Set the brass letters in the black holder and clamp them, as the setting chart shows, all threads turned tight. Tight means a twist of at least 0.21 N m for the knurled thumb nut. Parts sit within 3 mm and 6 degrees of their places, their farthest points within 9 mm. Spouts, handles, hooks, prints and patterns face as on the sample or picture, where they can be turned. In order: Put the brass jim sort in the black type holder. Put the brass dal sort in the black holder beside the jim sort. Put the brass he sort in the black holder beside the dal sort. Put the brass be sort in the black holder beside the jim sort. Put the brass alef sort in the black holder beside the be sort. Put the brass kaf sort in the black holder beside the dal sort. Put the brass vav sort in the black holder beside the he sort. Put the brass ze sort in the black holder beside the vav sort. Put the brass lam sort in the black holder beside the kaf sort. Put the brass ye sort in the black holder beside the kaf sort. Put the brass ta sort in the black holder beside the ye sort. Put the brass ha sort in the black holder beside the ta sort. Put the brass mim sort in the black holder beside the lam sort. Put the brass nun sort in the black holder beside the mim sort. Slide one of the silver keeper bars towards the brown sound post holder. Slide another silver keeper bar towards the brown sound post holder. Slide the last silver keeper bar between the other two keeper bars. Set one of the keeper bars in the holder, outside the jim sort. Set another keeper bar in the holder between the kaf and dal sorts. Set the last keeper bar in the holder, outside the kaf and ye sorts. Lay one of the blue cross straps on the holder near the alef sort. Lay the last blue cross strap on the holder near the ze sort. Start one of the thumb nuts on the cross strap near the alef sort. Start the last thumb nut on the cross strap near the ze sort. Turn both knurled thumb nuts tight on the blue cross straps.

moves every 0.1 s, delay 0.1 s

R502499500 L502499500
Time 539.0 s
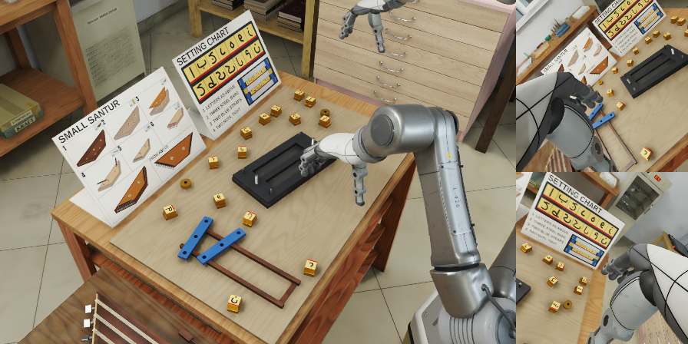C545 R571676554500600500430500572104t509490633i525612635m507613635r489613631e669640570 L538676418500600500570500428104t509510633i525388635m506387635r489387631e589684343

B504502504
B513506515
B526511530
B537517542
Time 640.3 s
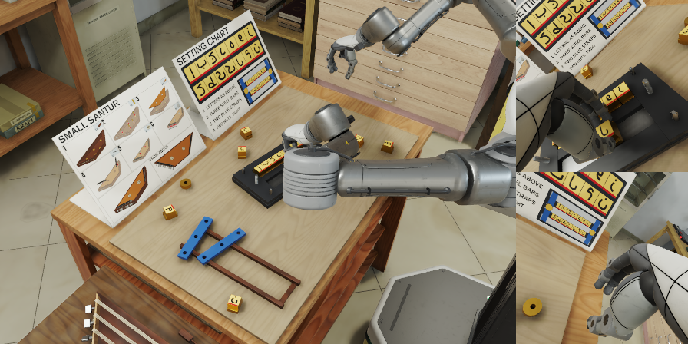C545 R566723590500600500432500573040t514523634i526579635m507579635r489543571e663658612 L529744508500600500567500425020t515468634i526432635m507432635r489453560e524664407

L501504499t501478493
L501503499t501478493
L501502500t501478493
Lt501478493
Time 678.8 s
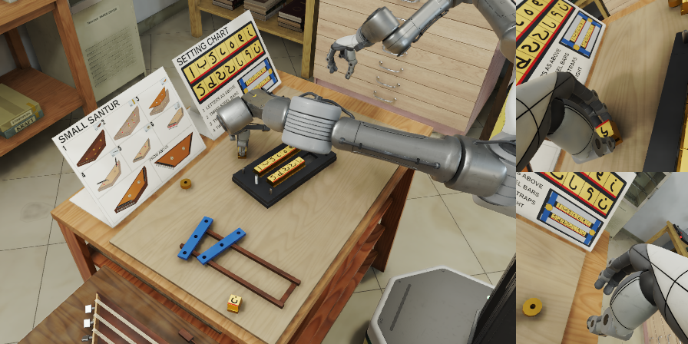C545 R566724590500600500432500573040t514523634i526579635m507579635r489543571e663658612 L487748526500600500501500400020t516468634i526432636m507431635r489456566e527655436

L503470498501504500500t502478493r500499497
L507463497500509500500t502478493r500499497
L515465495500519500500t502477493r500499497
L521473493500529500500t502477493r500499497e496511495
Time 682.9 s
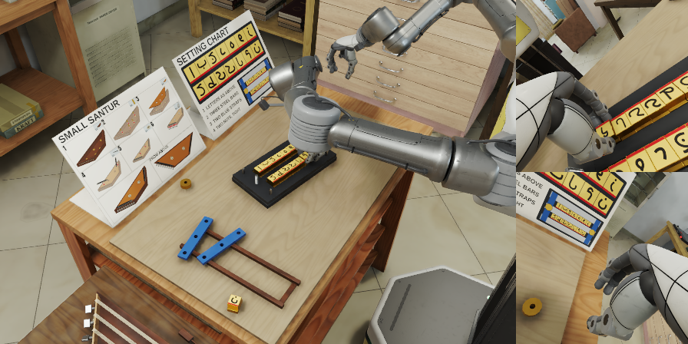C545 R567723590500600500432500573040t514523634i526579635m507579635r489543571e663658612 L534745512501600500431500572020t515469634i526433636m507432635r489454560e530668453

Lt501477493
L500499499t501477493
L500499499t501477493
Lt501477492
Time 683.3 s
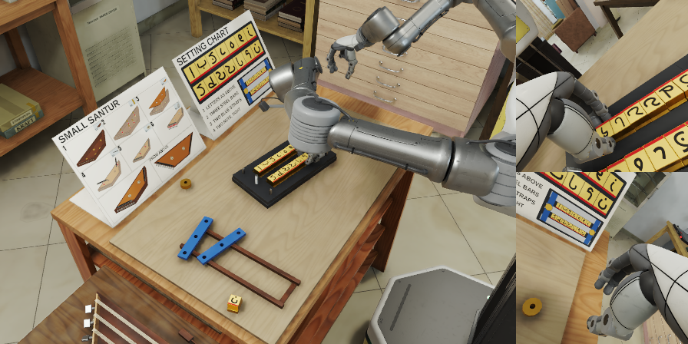C545 R567723590500600500432500573040t514523634i526579635m507579635r489543571e663658612 L534745512500600500431500572020t515468634i526432636m507432635r489454560e530668453

Lt500485496i499509497m500506498
Lt500496499i500502499m500501499
L501498498t500501500i500499500m500499500
L501497498
L500495499i500499500
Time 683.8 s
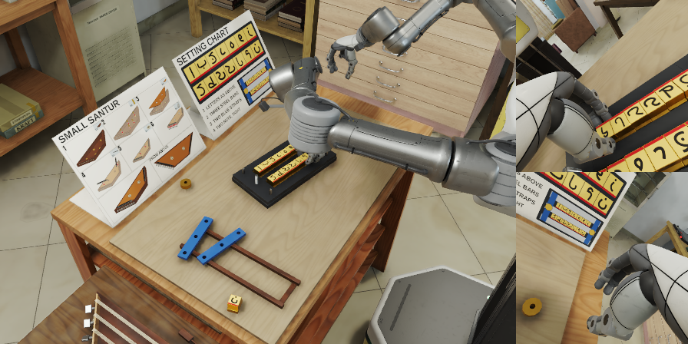C545 R567723590500600500432500573040t514523634i526579635m507579635r489543571e663658612 L534745512500600500431500572024t515470634i526431636m507430635r489454560e530668452

L500490499500500501500t500501500m500499500
L500483498t500502500i500498500m500498500e501490501
L499476495500498500500t499505500i500494500m500494500r500501502e500485497
L497474488500495500500t499508500i499490500m500491500r500501506e497485489
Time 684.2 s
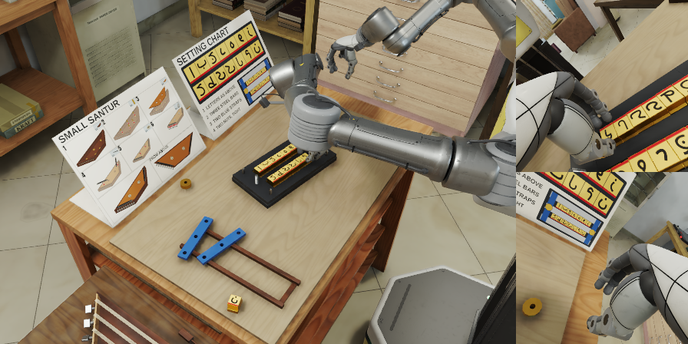C545 R567724590500600500432500573040t514523634i526579635m507579635r489543571e663658612 L533739512500600500430500572029t515472634i526428636m507427635r489454560e530663451

L492480476500489500500t499505500i500493500m500493500r500501507e493487475
L486489464500483500500r500501506e490491462
L481496454500477499500r500501505e489496449
L479500447500473499500r500501504e491497440
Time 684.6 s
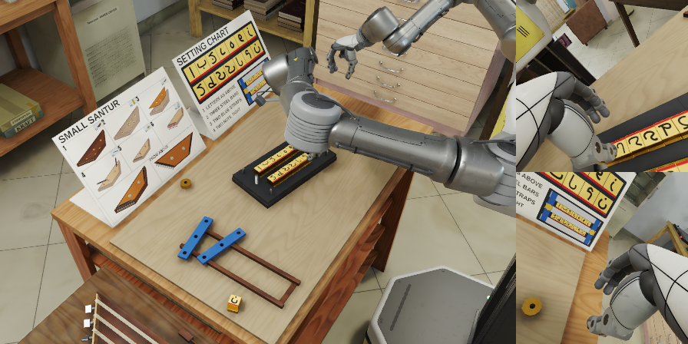C545 R567723590500600500432500573040t514523634i526579635m507579635r489543571e663658612 L529733501499600500418499557041t514478634i526421636m507421635r489455568e526658434

L478501443500472500500r500501503e495496437
L478499443500472500500e500496437
L478499443500472499500e504497440
L478499444500472499500e508497443
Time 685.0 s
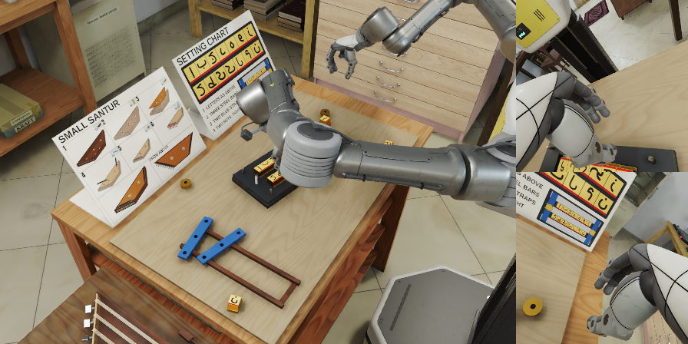C545 R567723590500600500432500573040t514523634i526579635m507579635r489543571e664658612 L519733477499600500402499518041t514478634i526421636m507420635r489457571e526656406

L477500444500472500500e511498446
L478499444500472500500e514497449
L478499443500471500500e517496452
L478499444500472500500
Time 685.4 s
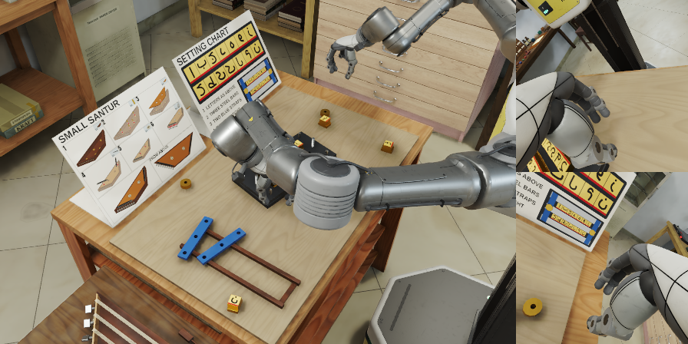C545 R566723590500600500432500573040t514523634i526579635m507579635r489543571e663658612 L509733452500600500403500475041t514478634i526421636m507420635r489457571e532653382

L478499444499472500500
L478499444499472500500
L478499444500472500500e520497469
L478499445500472500500e520496473
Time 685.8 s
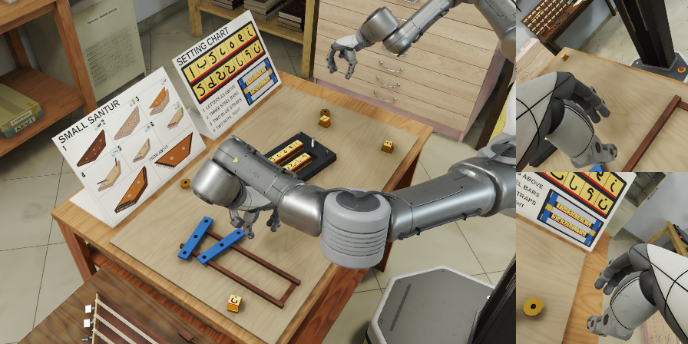C545 R566723590500600501432500573040t514523634i526579635m507579635r489543571e663658612 L499733428500600500422500437041t514478634i526421636m507420635r489457571e542652364

L479499446500472501500e518498476
L480500448499473500500e517499480
L482501453499477500500e512501486
L486505463500481501500e507502491
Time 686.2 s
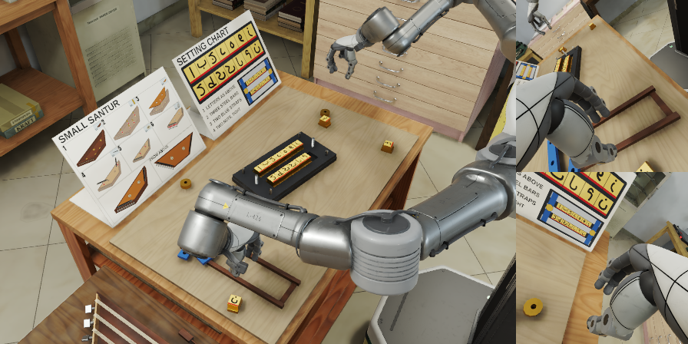C545 R566723590500600501432500573040t514523634i526579635m507579635r489543571e663658612 L489734405501600500454500411041t514478634i526421636m507420635r489457571e549652355

L491512477500488501500
L496516488499494501500
L499514496499497500500
L501508499
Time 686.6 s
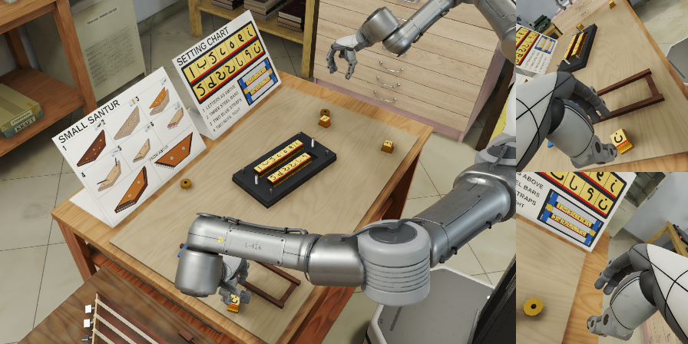C545 R566723590500600501432500573040t514523634i526579635m507579635r489543571e663659612 L485739395500600500469500405041t514478634i526421636m507420635r489457571e550654354

L502503501
L502500501500501501500
hold
hold
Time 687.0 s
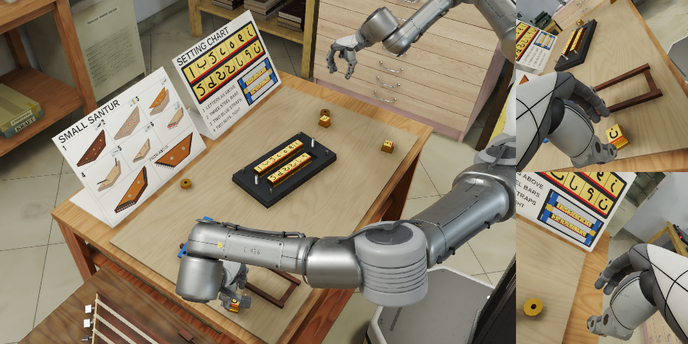C545 R566723590500600501432500573040t514523634i526579635m507579635r489543571e663659612 L485741395500600500469500405041t514478634i526421636m507420635r489457571e550654354

L501498501
hold
L502498502
L502497502
hold
L501498501
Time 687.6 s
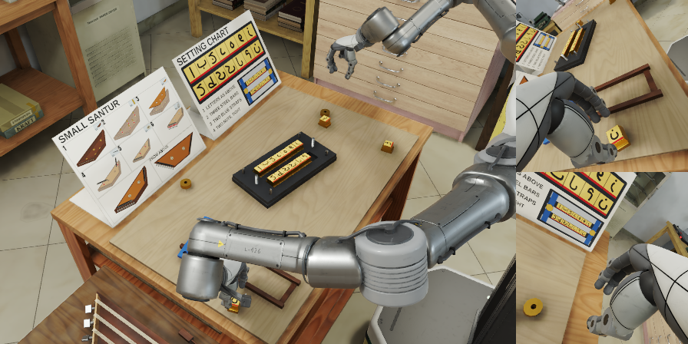C545 R566723590500600501432500573040t514523634i526579635m507579635r489543571e663659612 L485741396500600500469500405041t514478634i526421636m507420635r489457571e550654354

hold
hold
L502505500t500497500i500503500m500503500
L503511501500499500500t501494499i499505499m500503499
L503514501t500498500i500502500m500501500
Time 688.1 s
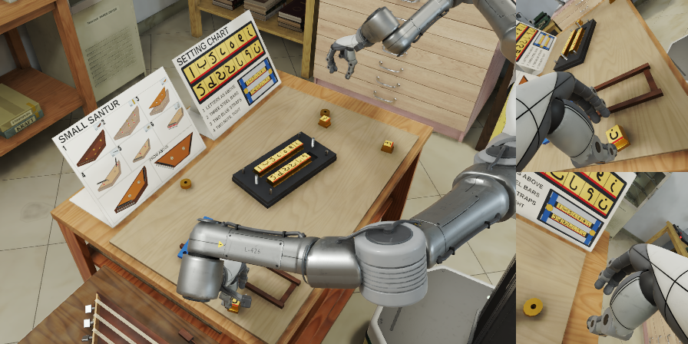C545 R566723590500600501432500573040t514523634i526579635m507579635r489543571e663659612 L485743396500600500470500405036t514475634i526424636m507423635r489457571e549655354

L503514500t500498500i500502500m500503500
L502511500t500497500i500503500m500504500
L502508500t501496500i500505500m500505500
Lt501496500i500506500m500505500
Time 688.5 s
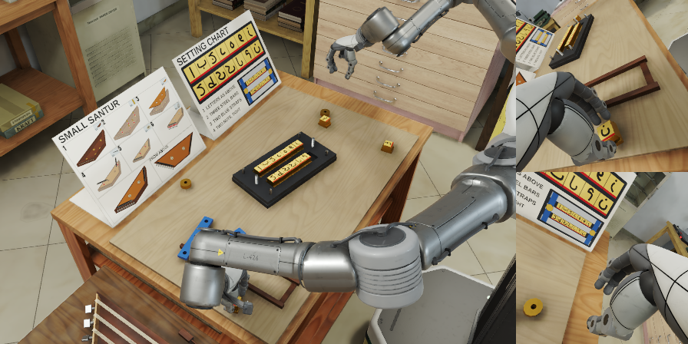C545 R566723590500600501432500573040t514523634i526579635m507579635r489543571e663659612 L486749396500600500470500405027t515471634i526428636m507427635r489457571e548657355

Lt501496500i500506500m500504500
Lt501496500i500506499m500505500
L501499501t500501500i500501499m500505500
Lt500494499i499504499m500502499
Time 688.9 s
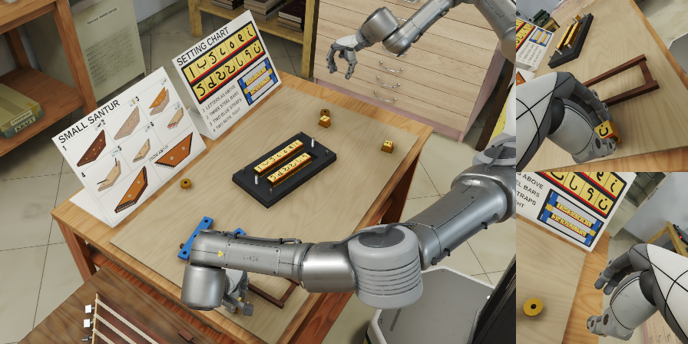C545 R566723590500600501432500573040t514523634i526579635m507579635r489543571e663659612 L486749396500600500470500405023t515471635i526431635m507431636r489457571e548657355

Lt501485496i498508498m500505498r500500497
Lt502476492i498511497m499508496
L501498500t502476492i498512496r500500497
L502493500t502477492i498513496m499510496r500500497
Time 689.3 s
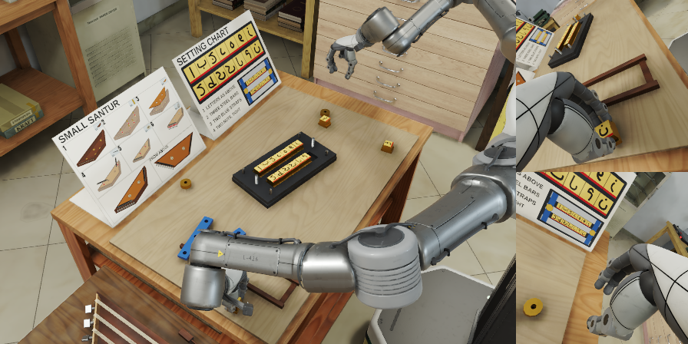C545 R566723590500600501432500573040t514523634i526579635m507579635r489543571e663659612 L486749396500600500470500405020t515468634i525432636m506431635r489457568e548657355

L502486501t502478493m500510496r500500497
L503473504500499501500t502478493r500500497
L505463509500497500500t502478493r500499497
L511463521500495500500t502477493r500499497
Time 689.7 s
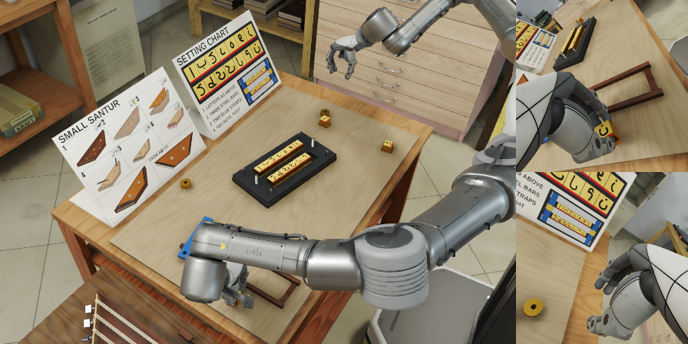C545 R566723590500600501432500573040t514523634i526579635m507579635r489543571e663659612 L487740398500600500472500404020t515468634i525432636m507431635r489456565e551653352

L516470534501492500500t502477493r500499497e511484494
L521482545500489500500t502477493
L524492553500487500500t502477492r500499498
L526497557501486500500t501477492
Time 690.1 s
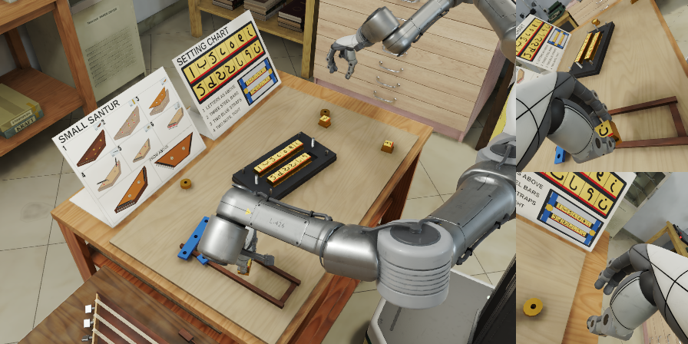C545 R566723590500600501432500573040t514523634i526579635m507579635r489543571e663658612 L495732416500600499487499401020t515468634i525432636m507431635r489455561e556648349

L526498558501485500500t501477492i499513496r500499499
L527499558501485500500t501477492r500499499
L527499558501486501500t501478493e488495514
L527498559501486501500t501478493e484496518
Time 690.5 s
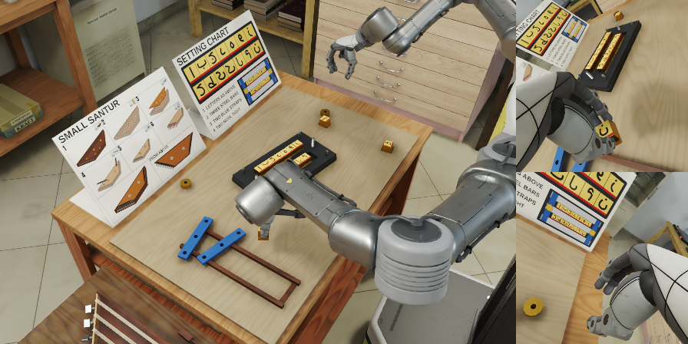C545 R566723590500600501432500573040t514523634i526579635m507579635r489543571e663658612 L505732441500600499509499400020t515468634i526432636m507431635r489454560e554646352

L527498559501486501500t501478493
L527499559501486500500t501477492
L527499559501486500500t501477492
L527500559501485501500t501477492
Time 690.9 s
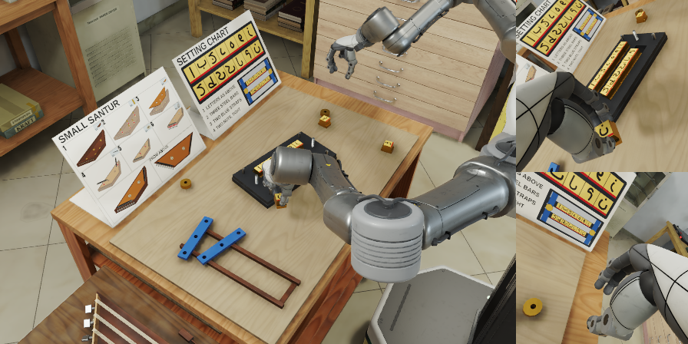C545 R566723590500600501432500573040t514523634i526579635m507579635r489543571e663658612 L516731466501600499529498404020t515468634i526432636m507431635r489454560e544648363

L527500559501485501500t501477492
L526500558501485501500t501477492
L526499558501486500500t501477493e470519559
L526499558501486500500t501478493e474516567
